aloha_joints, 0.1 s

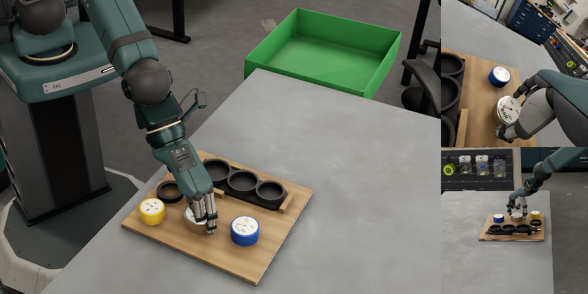R joints 2 33 94 16 10, 700 -1 38, 2 10 -99, 99 -17 0, 42, tips 15 8 125, 15 86 125, 6 43 74. Torso joints 479. Camera 1266 -374 726, -63 46 -63, 59 81 0
[0.034, 0.576, 1.637, 0.278, 0.171, 0.44, 0.015, 0.008, 0.125, 0.015, 0.086, 0.125, 0.006, 0.043, 0.074, 0.479]

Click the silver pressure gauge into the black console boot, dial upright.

[0.041, 0.564, 1.671, 0.235, 0.307, 0.44, 0.015, 0.008, 0.125, 0.015, 0.086, 0.125, 0.006, 0.043, 0.074, 0.479]
